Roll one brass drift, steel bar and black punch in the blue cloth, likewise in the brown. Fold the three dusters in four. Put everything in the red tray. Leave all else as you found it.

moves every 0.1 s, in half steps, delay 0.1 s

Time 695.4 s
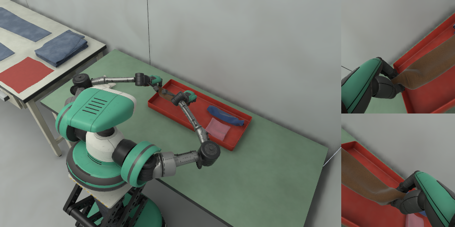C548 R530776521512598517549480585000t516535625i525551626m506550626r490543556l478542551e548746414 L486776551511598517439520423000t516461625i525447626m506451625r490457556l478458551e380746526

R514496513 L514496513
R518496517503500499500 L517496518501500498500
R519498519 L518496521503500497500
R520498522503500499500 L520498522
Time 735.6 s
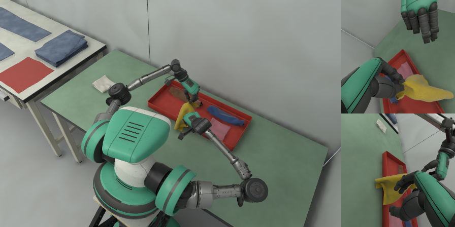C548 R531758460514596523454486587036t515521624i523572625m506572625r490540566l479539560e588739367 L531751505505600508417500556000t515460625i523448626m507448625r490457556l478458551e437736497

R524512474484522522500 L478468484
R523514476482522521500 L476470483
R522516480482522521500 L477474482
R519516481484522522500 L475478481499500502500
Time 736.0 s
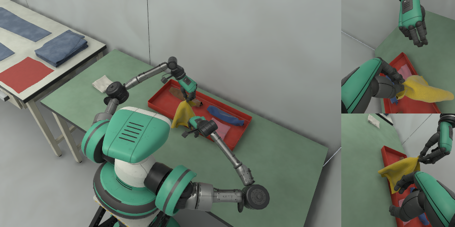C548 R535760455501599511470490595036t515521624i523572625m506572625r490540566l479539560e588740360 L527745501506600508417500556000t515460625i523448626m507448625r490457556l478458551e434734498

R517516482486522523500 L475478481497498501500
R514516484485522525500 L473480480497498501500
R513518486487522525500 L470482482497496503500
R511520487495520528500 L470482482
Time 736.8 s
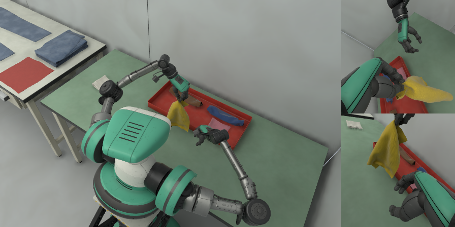C548 R540768448467594503501497600036t515521624i523572625m506572625r490540566l479539560e586741344 L516737493503600505415500553000t515460625i523448626m507448625r490457556l478458551e425732499

R508528488504520531500 L467486478497496503500
R508530488504520531500 L465488478497496501500
R508532488505520529500 L465490478497498501500
R506532489503518528500 L463492477497498503500
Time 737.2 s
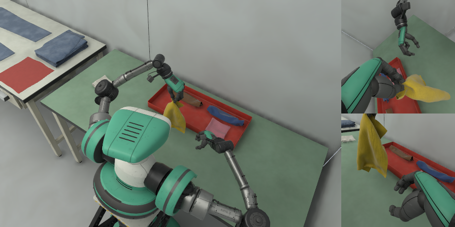C548 R541774446448585511515497599036t515521624i523572625m506572625r490540566l479539560e582740334 L509734489502600503414500551000t515460625i523448626m507448625r490457556l478458551e420731498

R505532491503516528500 L465492478497498503500
R504530493502516526500 L469494479497496503500
R504524495503514522500 L474496483
R501518496503510516500 L479498487497498501500
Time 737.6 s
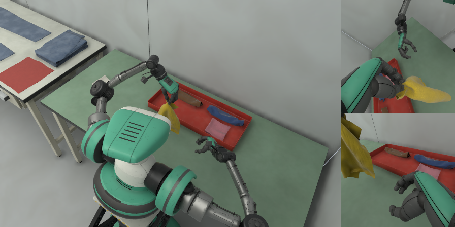C548 R541780445434573520528499596036t515521624i523572625m506572625r490540566l479539560e579738328 L502733484500600501413500550000t515459625i523448626m507448625r490457556l478458551e414732498

R501514498501506511500 L486498491
L493500496
R500502500499502502500
hold
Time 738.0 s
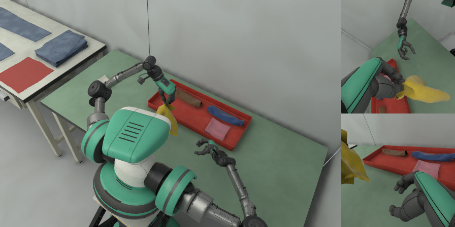C548 R541782444430567524533500594036t515521624i523572625m506572625r490540566l479539560e579738326 L499732482500600500413500549000t515459625i523448626m507448625r490457556l478458551e412732498

hold
hold
hold
L500498500
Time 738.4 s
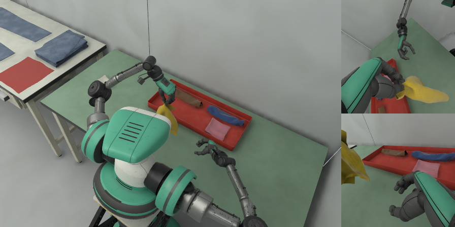C548 R541783444430567525533501594036t515521624i523572625m506572625r490540566l479539560e578738326 L499732482500600500413500549000t515459625i523448626m507448625r490457556l478458551e412732498

hold
hold
hold
hold
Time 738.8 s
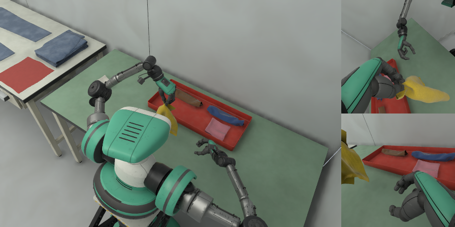C548 R541783444430567524533501594036t515521624i523572625m506572625r490540566l479539560e578738326 L499732482500600500413500549000t515459625i523448626m507448625r490457556l478458551e412732498

hold
hold
hold
hold
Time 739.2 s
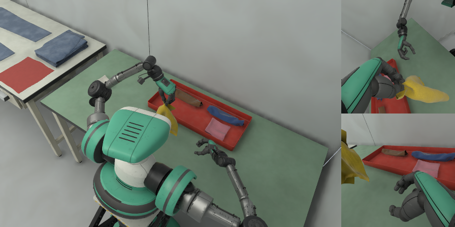C548 R541783444430567524533501594036t515521624i523572625m506572625r490540566l479539560e578738326 L499732482500600500413500549000t515459625i523448626m507448625r490457556l478458551e412732498

hold
hold
hold
hold
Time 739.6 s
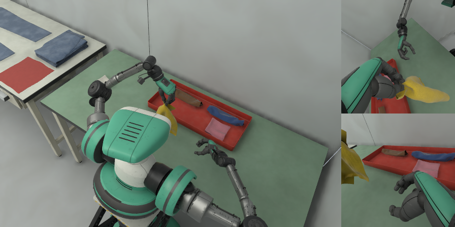C548 R541783444430567524533501594036t515521624i523572625m506572625r490540566l479539560e578738326 L499732482500600500413500549000t515459625i523448626m507448625r490457556l478458551e412732498

hold
hold
hold
hold
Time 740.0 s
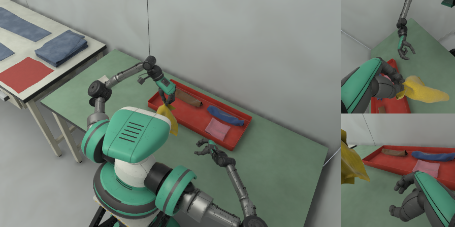C548 R541783444430567524533501594036t515521624i523572625m506572625r490540566l479539560e578738326 L499732482500600500413500549000t515459625i523448626m507448625r490457556l478458551e412732498

hold
hold
hold
hold
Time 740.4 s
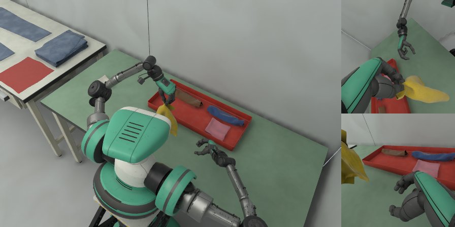C548 R541783444430567524533501594036t515521624i523572625m506572625r490540566l479539560e578738326 L499732482500600500413500549000t515459625i523448626m507448625r490457556l478458551e412732498

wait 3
R494498506501502503500
R487498513504502508500
R478496520506504513500
R472496526508508515500
R469494530509508518500
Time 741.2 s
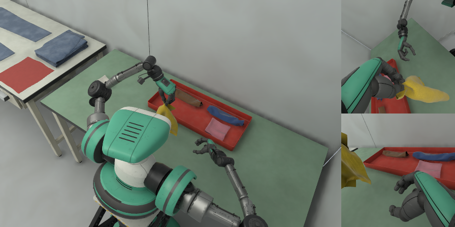C548 R539782447427563527535500594036t515521624i523572625m506572625r490540566l479539560e579739328 L499732482500600500413500549000t515459625i523448626m507448625r490457556l478458551e412732498

R468494531509508518500
R471496530509510518500
R469496530509510518500
R469496530508508520500
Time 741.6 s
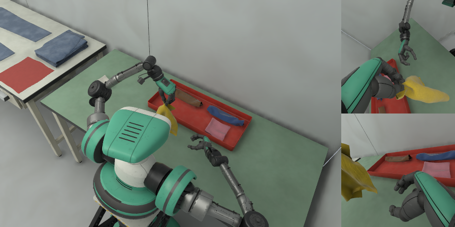C548 R533781453422552535540499591036t515521624i523572625m506572625r490540566l479539560e582744333 L499732482500600500413500549000t515459625i523448626m507448625r490457556l478458551e412732498

R468496531508508520500
R468496531509508518500
R470496528509508518500
R477496524506508515500e497544520
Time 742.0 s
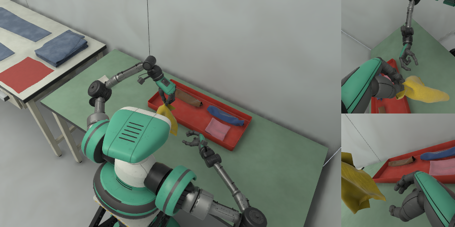C548 R526780460418539542545500589036t515521624i523572625m506572625r490540566l479539560e583751339 L499732482500600500413500549000t515459625i523448626m507448625r490457556l478458551e412732498

R485496518505506510500
R492496510503504505500
hold
hold
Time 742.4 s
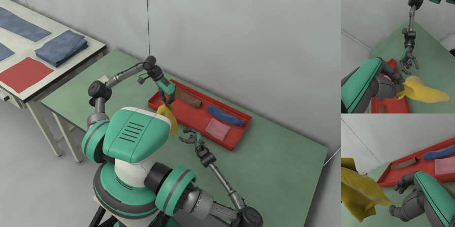C548 R522779464417531546549500587036t515521624i523572625m506572625r490540566l479539560e582758342 L499732482500600500413500549000t515459625i523448626m507448625r490457556l478458551e412732498

hold
R494502504
R487506508
R479508512
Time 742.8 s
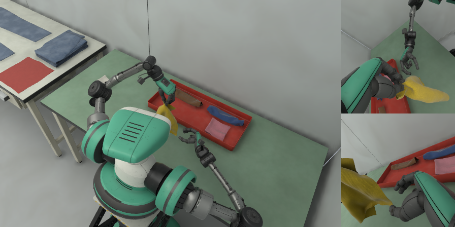C548 R522779464417531547549500587036t515521624i523572625m506572625r490540566l479539560e582759342 L499732482500600500413500549000t515459625i523448626m507448625r490457556l478458551e412732498

R475510513
R472512514
R472512514
R471512516
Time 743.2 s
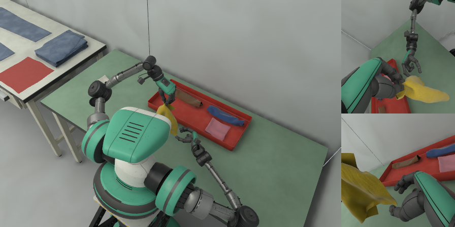C548 R517781467417531547549500587036t515521624i523572625m506572625r490540566l479539560e581766346 L499732482500600500413500549000t515459625i523448626m507448625r490457556l478458551e412732498

R472510514
R475510513
R482506509
R490504505
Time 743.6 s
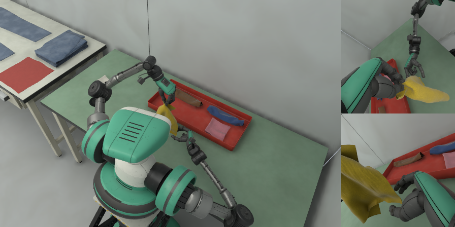C548 R511783470417531547549500587036t515521624i523572625m506572625r490540566l479539560e578773351 L499732482500600500413500549000t515459625i523448626m507448625r490457556l478458551e412732498

hold
hold
hold
Rt500505500i500496500m500495500
hold
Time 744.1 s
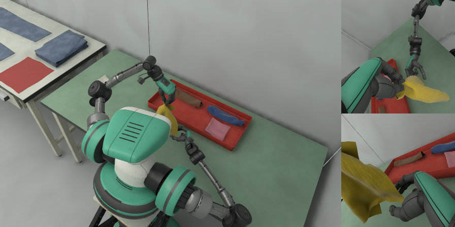C548 R510784470417531547549500587036t515521624i523572625m506572625r490540566l479539560e577774352 L499732482500600500413500549000t515459625i523448626m507448625r490457556l478458551e412732498

Ri500496500m500495500
Rt500504500i500496500m500495500
Rm500495500
Rt500504500i500496500m500495500
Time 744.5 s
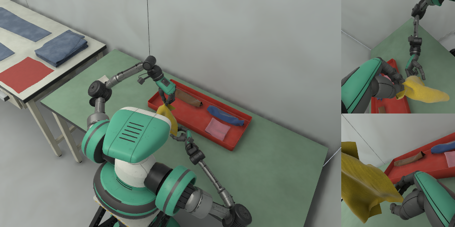C548 R510784470417531547549500587025t515527624i523567625m506566625r490540566l479539560e577774352 L499732482500600500413500549000t515459625i523448626m507448625r490457556l478458551e412732498

Rt500504500i500496500m500495500
Rt500504500i500496500m500495500
Rt500504500i500496500m500495500
Rt500504500i500496500m500495500
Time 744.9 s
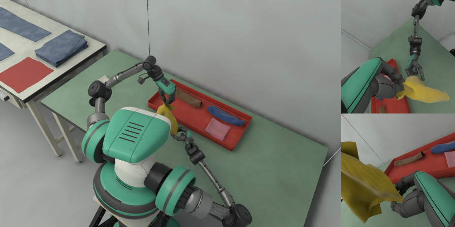C548 R510784470417531547549500587014t515532624i523562625m506559625r490540566l479539560e577774352 L499732482500600500413500549000t515459625i523448626m507448625r490457556l478458551e412732498

Rt500504500i500496500m500495500
Rt500504500i500496500m500495500
Rt500504500i500496500m500496500
Rt500504500i500496500
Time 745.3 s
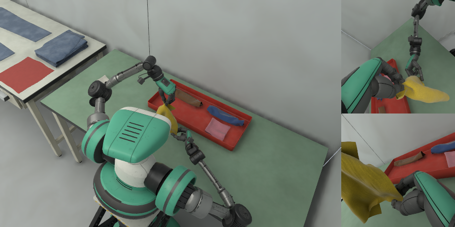C548 R510784470417531547549500587004t515536624i523557625m506553625r490540566l479539560e577774352 L499732482500600500413500549000t515459625i523448626m507448625r490457556l478458551e412732498

Rt500504500i500495500m500495500
Rt500505500i500495500
Rt500506500i500495500
Rt500508499i500494499
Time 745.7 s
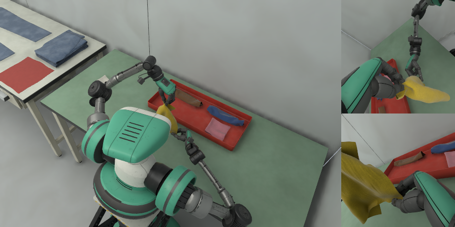C548 R510784470417531547549500587000t515539625i524552626m506550626r490540566l479539560e577774352 L499732482500600500413500549000t515459625i523448626m507448625r490457556l478458551e412732498

Rt500511496i499495498m499494497
Rt502526489i496487495m498487493r500500498l500500498
Rt505539479i494482491m497481487r500500497
Rt505542476i493481490m497480486l501500497
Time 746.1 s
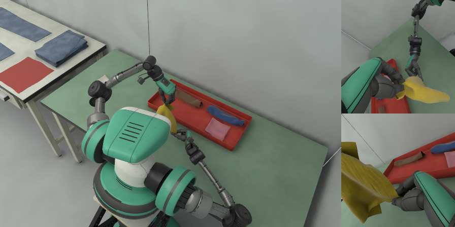C548 R510784470417531547549500587000t515540625i524549625m507548626r490540565l479539559e577774352 L499732482500600500413500549000t515459625i523448626m507448625r490457556l478458551e412732498

Rm496481487r500500497
Rt505540477r500500497l501501497
Rr500500497
Rr500500497l500500498
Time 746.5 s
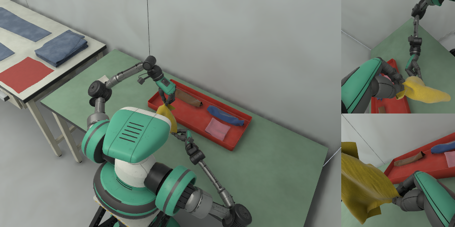C548 R510784470417531547549500587000t515542625i524549625m506547625r491540561l480539556e577774352 L499732482500600500413500549000t515459625i523448626m507448625r490457556l478458551e412732498

Rr499500497l500500498
Rl500500498
Rr500501498l500501498
hold
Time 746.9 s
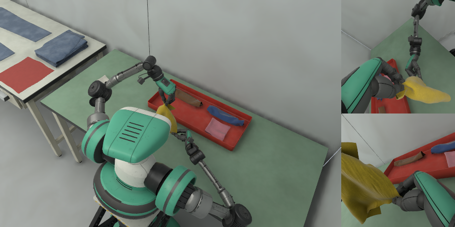C548 R510784470417531547549500587000t515542625i524549625m506547625r490540558l479540553e577774352 L499732482500600500413500549000t515459625i523448626m507448625r490457556l478458551e412732498

Rl500501499
Rr499502499l500501499
hold
Rl500501499
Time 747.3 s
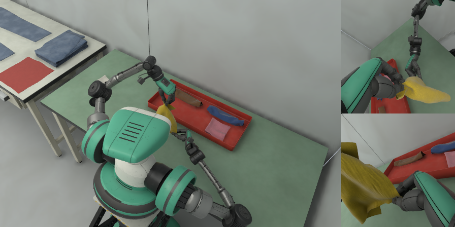C548 R510784470417531547549500587000t515542625i524549625m506547625r490542556l478541551e577774352 L499732482500600500413500549000t515459625i523448626m507448625r490457556l478458551e412732498

hold
Rr500501500
hold
hold
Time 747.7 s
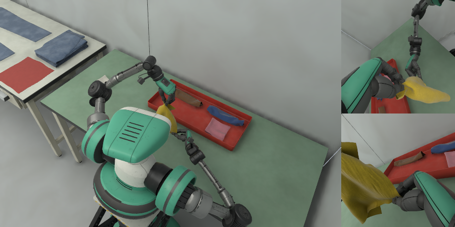C548 R510784470417531547549500587000t515542625i524549625m506547625r490543556l478542551e577774352 L499732482500600500413500549000t515459625i523448626m507448625r490457556l478458551e412732498

hold
hold
hold
hold
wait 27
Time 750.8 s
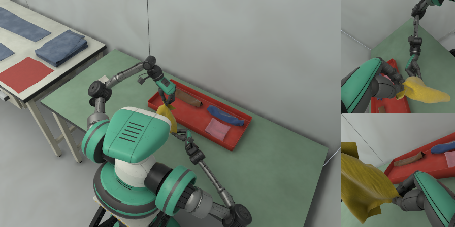C548 R510784470417531547549500587000t515542625i524549625m506547625r490543556l478542551e577774352 L499732482500600500413500549000t515459625i523448626m507448625r490457556l478458551e412732498

hold
hold
hold
hold
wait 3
